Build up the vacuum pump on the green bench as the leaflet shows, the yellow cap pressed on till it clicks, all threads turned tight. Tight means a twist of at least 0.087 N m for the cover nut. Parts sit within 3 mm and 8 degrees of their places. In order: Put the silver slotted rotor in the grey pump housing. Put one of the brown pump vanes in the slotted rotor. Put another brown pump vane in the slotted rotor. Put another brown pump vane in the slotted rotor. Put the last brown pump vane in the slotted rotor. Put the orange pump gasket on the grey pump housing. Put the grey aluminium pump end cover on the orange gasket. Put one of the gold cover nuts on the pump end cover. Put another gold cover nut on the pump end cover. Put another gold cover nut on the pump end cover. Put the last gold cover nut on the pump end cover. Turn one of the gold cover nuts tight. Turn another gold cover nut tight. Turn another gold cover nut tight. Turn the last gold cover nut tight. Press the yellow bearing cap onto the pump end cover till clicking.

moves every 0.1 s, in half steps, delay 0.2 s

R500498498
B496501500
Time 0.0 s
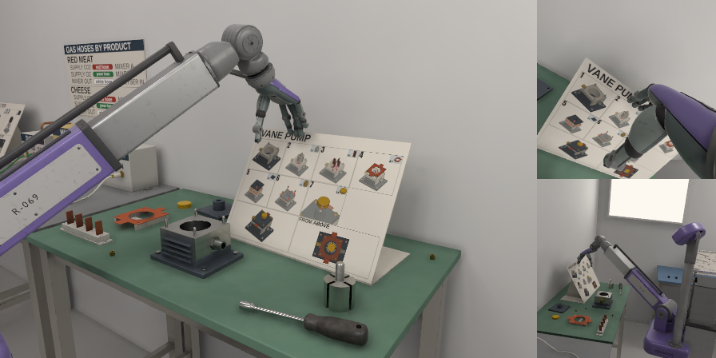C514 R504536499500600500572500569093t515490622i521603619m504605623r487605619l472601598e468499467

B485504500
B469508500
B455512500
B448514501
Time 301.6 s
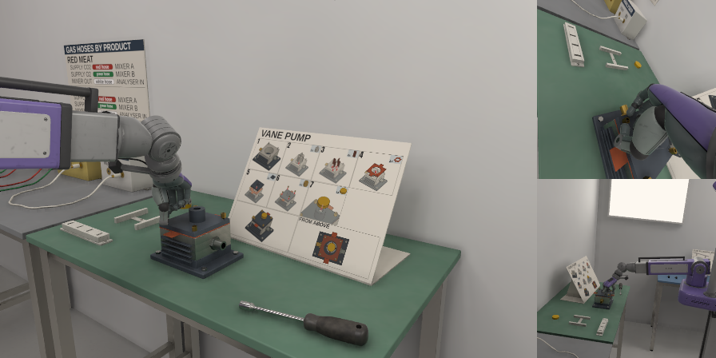C514 R443581472501600499480501598003t517532604i518564605m507536586r492531578l482532571e433526427

R498498502500366502500
R496498501498368502500
R496498501498366502500
R498498498500366498500
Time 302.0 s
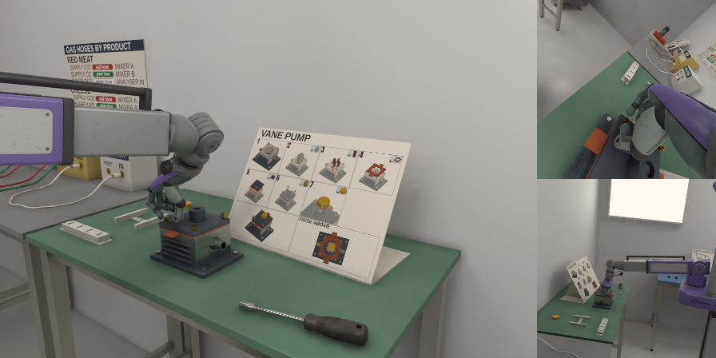C514 R443581473502600501412501548003t517532604i518564605m507536586r492531578l482532571e451527441

R496498499503368493500
R495496497503402493500
R495496497502448498500
hold
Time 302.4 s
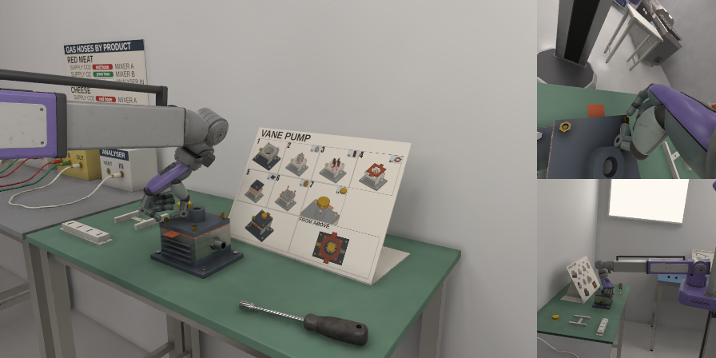C514 R442581473503600504406504465003t517532604i518564605m507536586r492531578l482532571e452526462

hold
hold
Rt500504500i500496499
hold
Rt500504500i500495499
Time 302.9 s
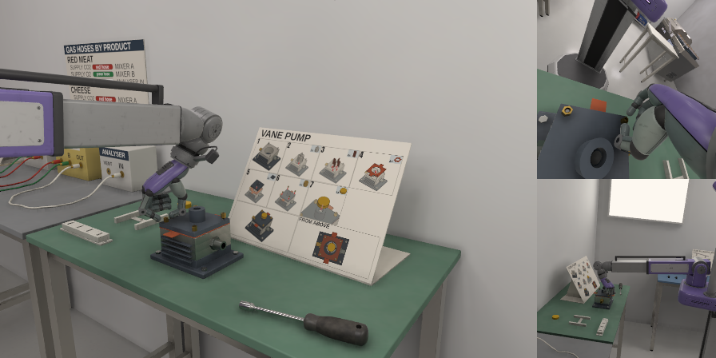C514 R442581473503600505412505453003t517532604i518564605m507536586r492531578l482532571e449526466

Rt500503500i500496499
Rt500497500i500496499
Ri501496499
Ri500498500
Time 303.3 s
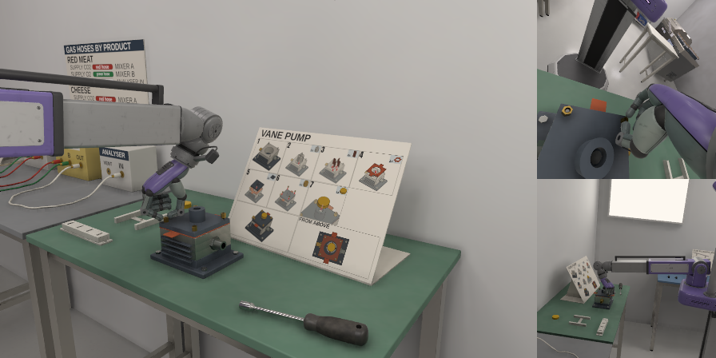C514 R442581473503600504412505453000t517536604i519558604m507536586r492531578l482532571e449526467

Rt501507497i501495497m500500499r500500499l501500499
R502498498t501509496i501494496m500499497r500499496l501500497
Rt501508497m500498496
Rt500504499i500498500m500498496r500499496l501500497
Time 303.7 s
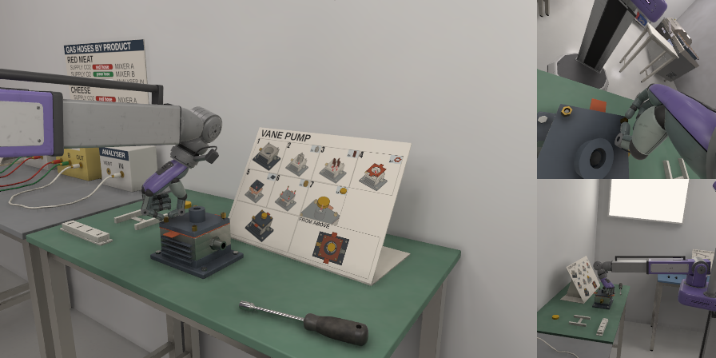C514 R442581473503600505412505453000t517535603i519556603m507536586r492531578l482532570e449526466

Ri500498500
R502500498496534503500t501504498i501497499r500500498
R502502500493582507500t500502498i500498499
R504502497495620507500
